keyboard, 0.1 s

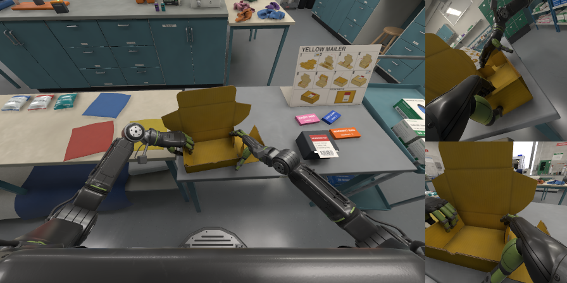R 84 567 360, -65 76 8, -9 -18 98, 96, tips 15 -31 113, 21 123 112, 4 125 113, -13 126 109, -29 121 89. L -117 585 362, 27 96 6, -94 28 -21, 18, tips 15 -33 122, 21 -66 124, 4 -67 125, -12 -70 121, -28 -67 110. Base. Head 0 54. Camera 1429, 0 81 59, 100 0 0

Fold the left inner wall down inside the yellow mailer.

R> r4 L> a1 f1 x18 thumb 0 -2 0 index 0 2 0 middle 0 2 0 ring 0 2 0
